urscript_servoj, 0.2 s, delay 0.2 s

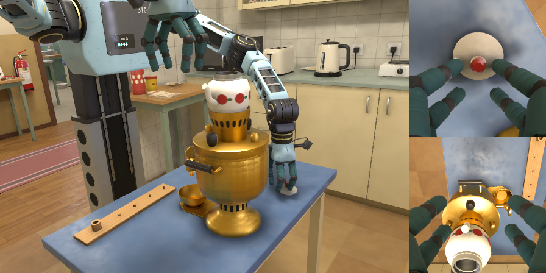R joints 111 46 -96 98 -74 96 52, 478 -190 416, 1 1 -100, -100 -1 -1, 63, tips 19 -40 131, 19 39 131, -19 39 131, -19 -39 131. L joints 63 18 -96 53 -103 64 0, 535 143 32, 0 0 -100, 77 -64 0, 28, tips 19 22 131, 19 -23 131, -19 -22 131, -19 22 131. Torso joints 732. Base. Camera 910 -620 476, -62 72 -33, 77 64 -6
servoj([1.9440, 0.8023, -1.6815, 1.7171, -1.2951, 1.6763, 0.9085]) # right
rq_move(111) # right
set_thumb([0.019, -0.040, 0.131]) # right
set_index([0.019, 0.039, 0.131]) # right
set_middle([-0.019, 0.039, 0.131]) # right
set_ring([-0.019, -0.039, 0.131]) # right
servoj([1.0968, 0.3145, -1.6738, 0.9276, -1.8042, 1.1090, 0.0004]) # left
rq_move(190) # left
set_thumb([0.019, 0.022, 0.131]) # left
set_index([0.019, -0.023, 0.131]) # left
set_middle([-0.019, -0.022, 0.131]) # left
set_ring([-0.019, 0.022, 0.131]) # left
set_torso([0.732])
set_base([0.000, 0.000, 0.0000])

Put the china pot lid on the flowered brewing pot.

servoj([1.9636, 0.9286, -1.7130, 1.7629, -1.3149, 1.6991, 0.8327]) # right
rq_move(110) # right
set_index([0.019, 0.040, 0.131]) # right
set_ring([-0.019, -0.040, 0.131]) # right
servoj([1.0955, 0.3115, -1.6738, 0.9225, -1.8046, 1.1066, -0.0012]) # left
set_index([0.019, -0.022, 0.131]) # left
set_ring([-0.019, 0.023, 0.131]) # left
set_torso([0.733])
set_base([0.000, 0.000, 0.0001])
